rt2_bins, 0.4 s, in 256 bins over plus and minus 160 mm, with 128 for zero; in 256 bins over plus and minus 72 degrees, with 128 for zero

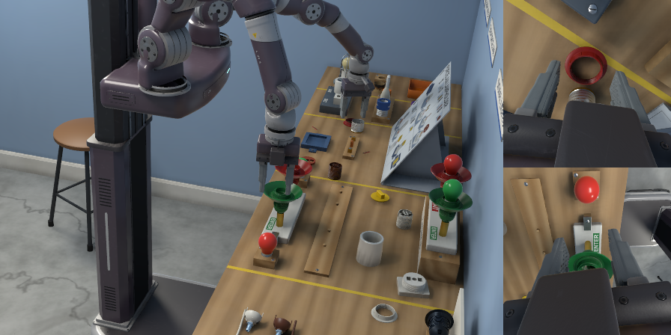R 389 -335 991, 0 -1 -100, -99 -16 0, 50. L 482 519 838, 0 0 -100, 92 38 0, 62. Base. Camera 646 -1722 1792, -20 86 -47, 97 25 5

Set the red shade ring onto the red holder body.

0 128 128 128 128 128 128 120 128 127 114 128 128 127 86 128 128 128
